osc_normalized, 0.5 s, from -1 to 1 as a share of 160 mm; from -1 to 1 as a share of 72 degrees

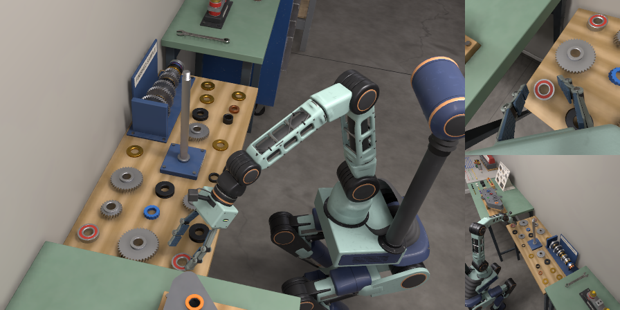R 577 234 56, 51 27 -82, 47 -88 0, 74. Base. Camera 639 1014 1136, -15 -72 -68, -99 12 9

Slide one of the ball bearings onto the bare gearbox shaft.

[-0.003, 0.005, -0.172, 0.000, -0.001, 0.006, -0.07, 0.000, 0.000, 0.000]
